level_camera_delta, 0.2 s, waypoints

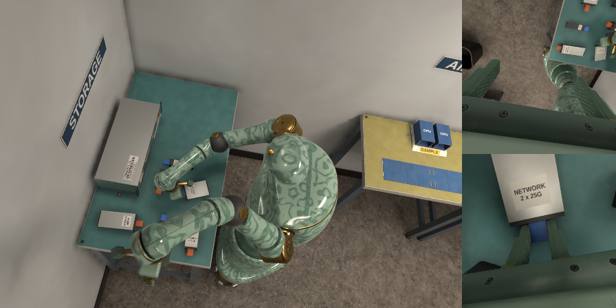R -25 1629 601, 32 94 10, 27 1 -96, 25. L -74 1044 184, 0 100 0, 15 0 99, 110. Base. Camera 1654, 11 89 45, 99 -13 0

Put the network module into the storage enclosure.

R500489505500517500490 L500500500 B500500500
